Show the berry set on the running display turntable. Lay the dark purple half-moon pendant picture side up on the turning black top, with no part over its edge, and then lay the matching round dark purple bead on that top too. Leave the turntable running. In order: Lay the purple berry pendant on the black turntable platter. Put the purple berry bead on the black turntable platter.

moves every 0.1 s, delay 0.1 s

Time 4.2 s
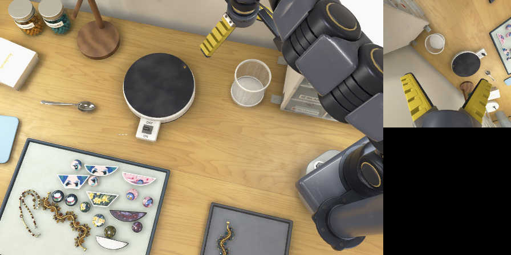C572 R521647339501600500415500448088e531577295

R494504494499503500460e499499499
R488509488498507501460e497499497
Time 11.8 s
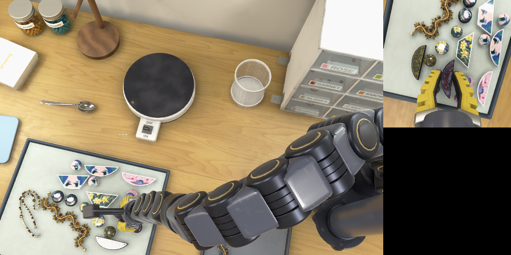C572 R465711267460591504508500600022e503619257

R502476512500501500500
R504470523500503500500
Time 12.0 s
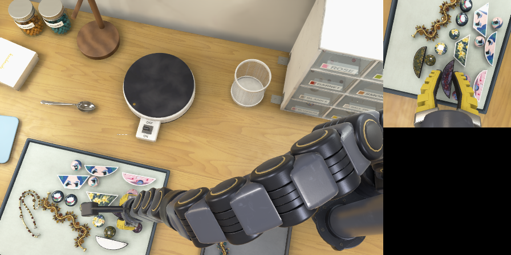C572 R466707269460591504508500600022e503616258

R506471535500505500500
R507478544500507500500
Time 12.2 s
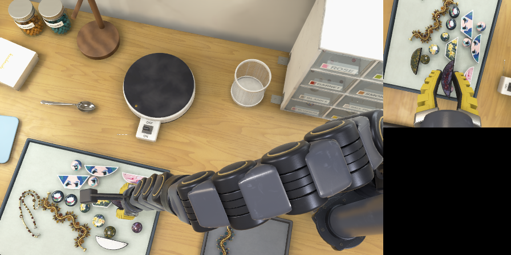C572 R467700275460591505511500599022e504610262

R506483550500508500500
R508489552500509500500
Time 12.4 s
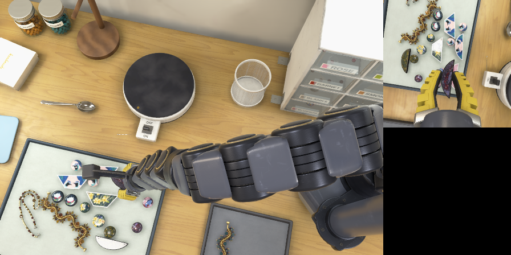C572 R468695285459591507517500599022e505604269

R508492553500509500500
R508494553500509500500
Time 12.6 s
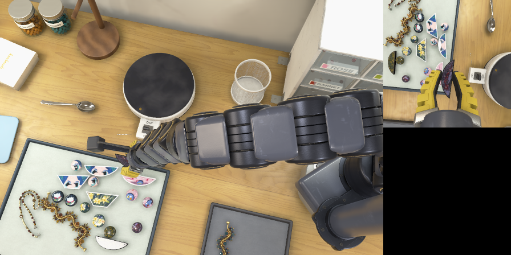C572 R471693299460591510525500597022e506601282

R507497553500509500500
R507500553500509500500
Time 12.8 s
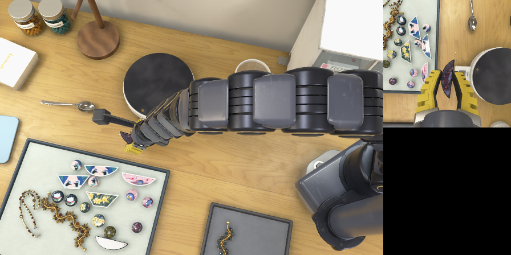C572 R472692308461591512530500595022e506600287

R508505552500508500500
R507510549501506500500
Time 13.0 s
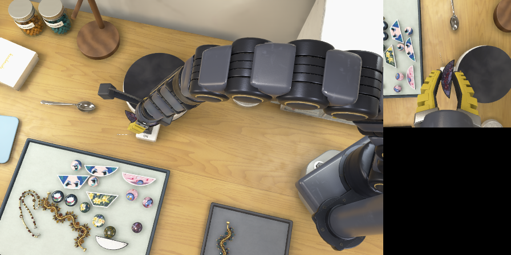C572 R474692319462591514536501593022e507600298

R505517536501504500500
R503522522500503500500
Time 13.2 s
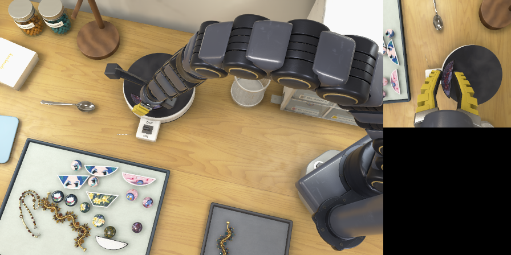C572 R476697330463591516540500591022e507604309

R501519511
R501512504
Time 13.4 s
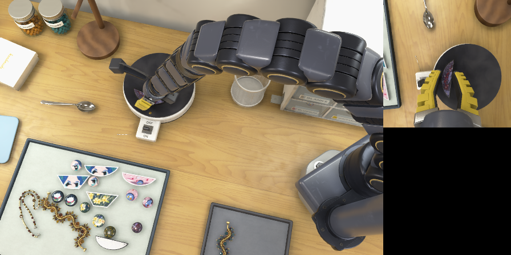C572 R476700333463591516542500591022e507607310

R501506501
R500502500
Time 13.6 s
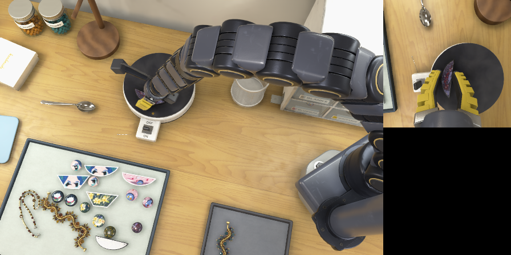C572 R476702333463591517542500591022e506610310

hold
hold
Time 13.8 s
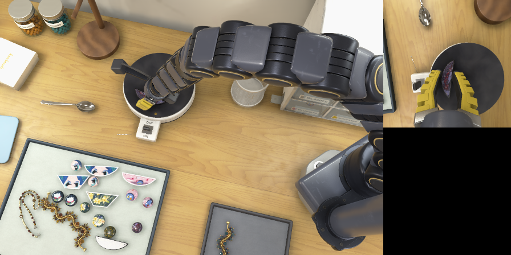C572 R476703333463591517542500591022e506610310

hold
hold
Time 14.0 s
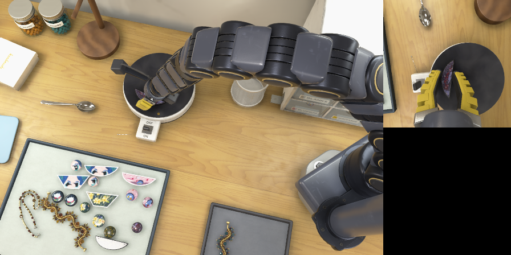C572 R476702333463591517542500591022e506610310

hold
hold
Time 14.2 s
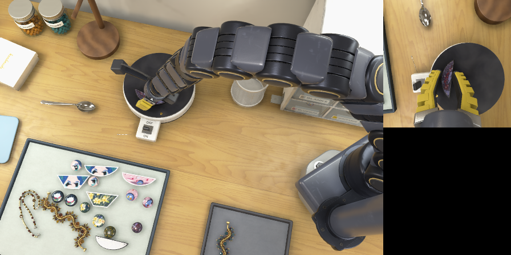C572 R476702333463591517542500591022e506610310

hold
hold
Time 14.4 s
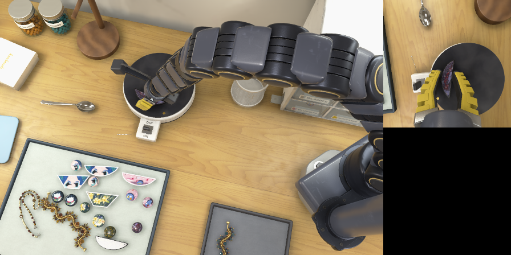C572 R476702333463591517542500591022e506610310

hold
hold
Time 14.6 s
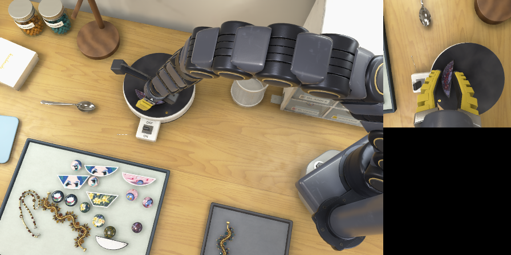C572 R476702333463591517542500591022e506610310

R500500500500500500516
hold
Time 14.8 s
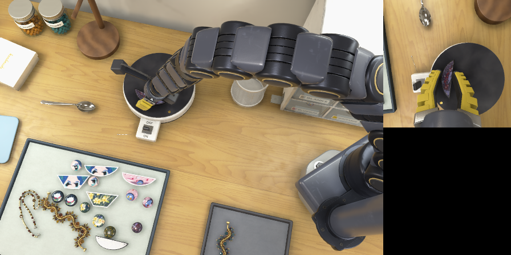C572 R476702333463591517542500591022e506610310

hold
hold
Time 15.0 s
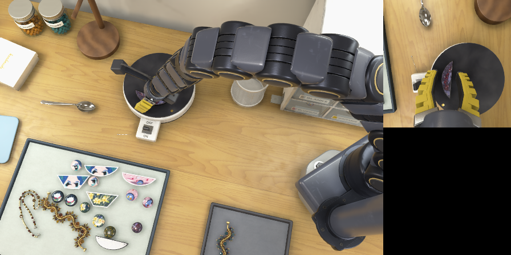C572 R476702333463591517542500591037e506610310

R500497499
R501489496
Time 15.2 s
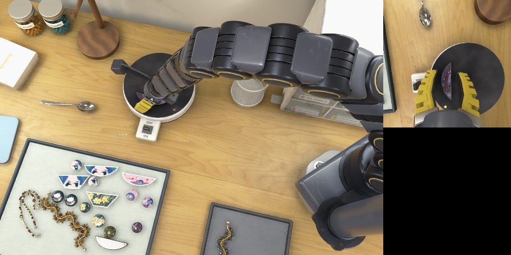C572 R476702333463591517542500591037e506610310

R501482486500499500500
R501480471500497500500
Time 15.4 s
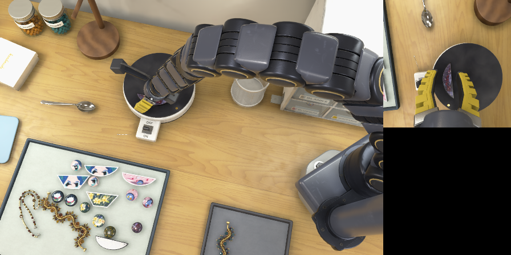C572 R477698330463591516541500591037e507606308

R500483459500494500500
R501490451500492499500
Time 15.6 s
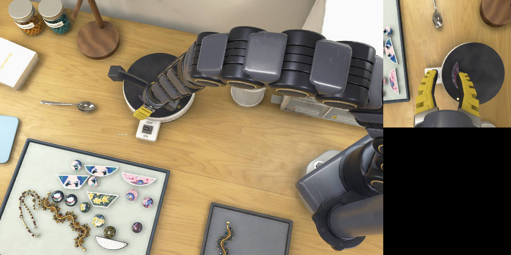C572 R476695324462591516539500592037e507604304

R502496447500491499500
R500500447499490499500
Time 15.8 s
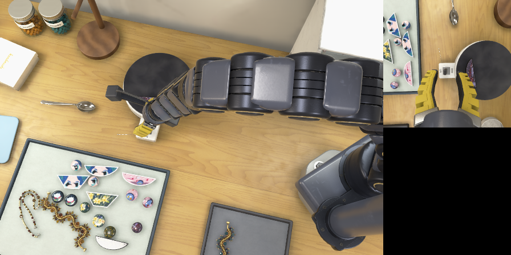C572 R477693310462591513531500595037e508601289

R501503447499489498500
R502506447500488498500
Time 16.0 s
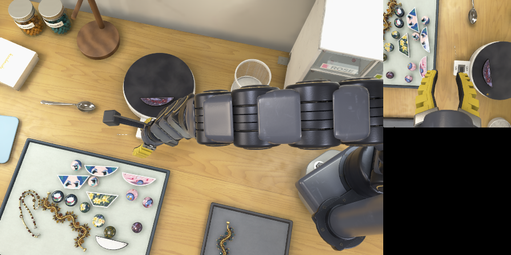C572 R476694299462592509523500597037e508601280

R502507448500488499500
R501508448499489499500
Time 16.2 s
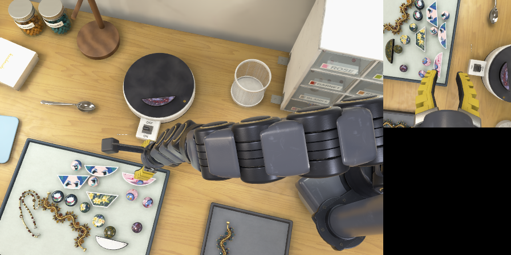C572 R477695290462592507516499599037e508602275

R500509448499491499500
R500510451500492499500
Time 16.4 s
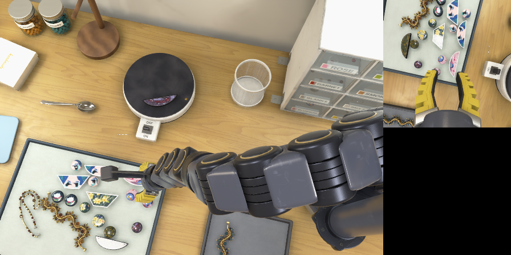C572 R477696279462592503508500600037e509604266

R500509458500494500500
R500507469500497500500
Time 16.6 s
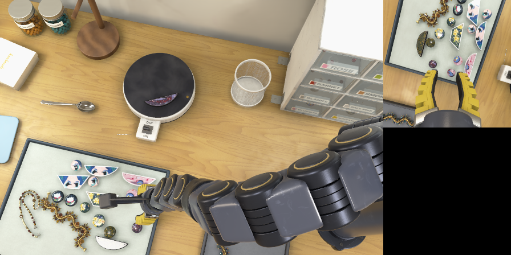C572 R476699269462593501503500600037e510606258

R500505481
R500502491499499500500
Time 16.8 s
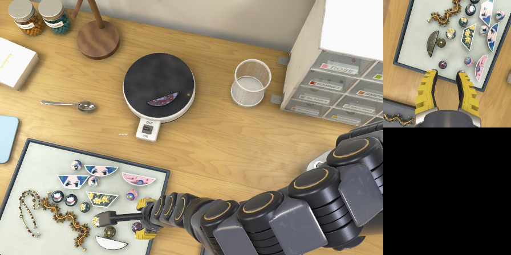C572 R476700263462593501501499600037e511607253

hold
hold
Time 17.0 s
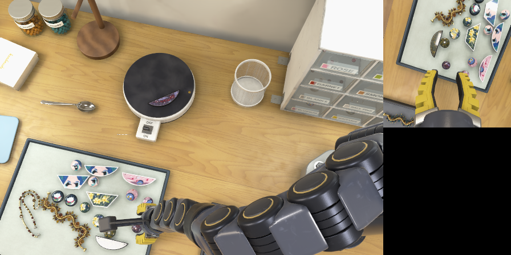C572 R476700262462593500501500600037e511608251

hold
hold
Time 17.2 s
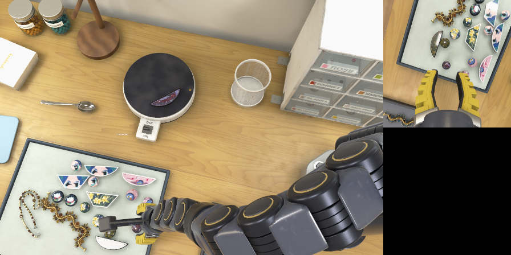C572 R476700262462593500501500600037e511608251

hold
hold
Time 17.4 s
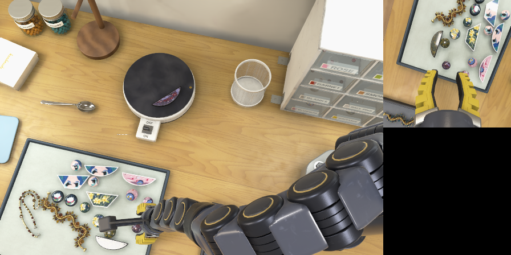C572 R476700262462593500501500600037e511608251

hold
hold
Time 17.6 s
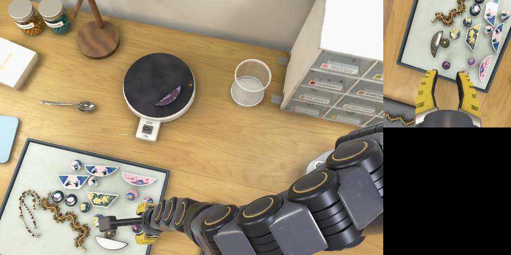C572 R476700262462593500501500600037e511608251

hold
hold
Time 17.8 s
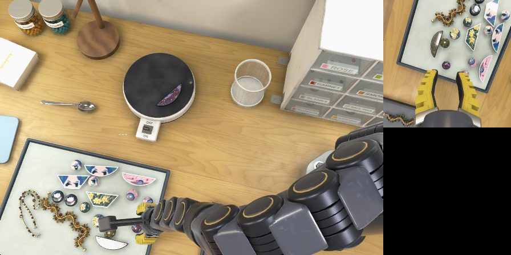C572 R476700262462593500501500600037e511608251

hold
hold
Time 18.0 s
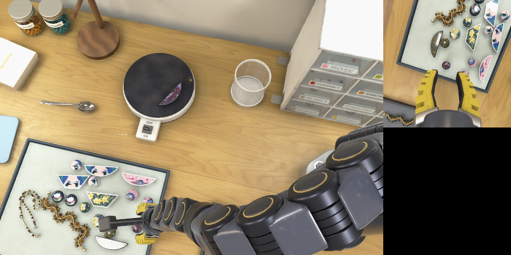C572 R476700262462593500501500600037e511608251

hold
R495511499500500500491
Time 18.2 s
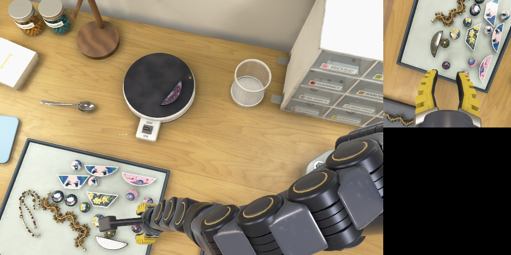C572 R476700262462593500501500600037e511608251

R490521498
R489524499
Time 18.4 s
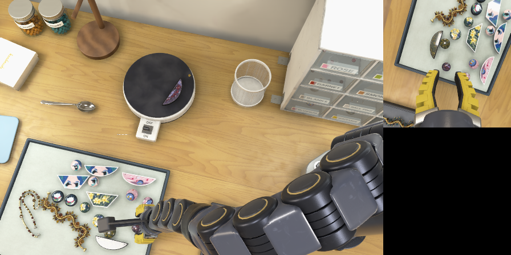C572 R474705261462593500500500600030e509612251

R491521500
R494515500
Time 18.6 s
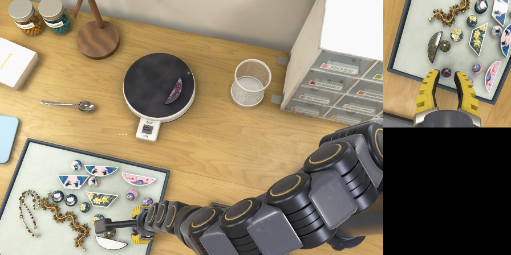C572 R473709261463593500501500600030e507615251

R496508500
hold
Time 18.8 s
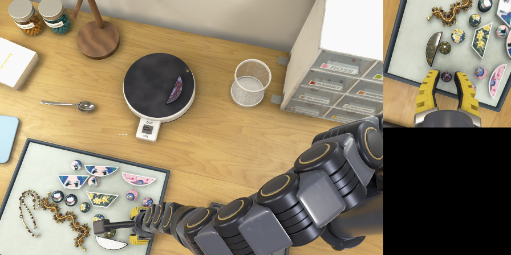C572 R471711261462593500500501600030e506618252

R500501500
R500501500500500500495
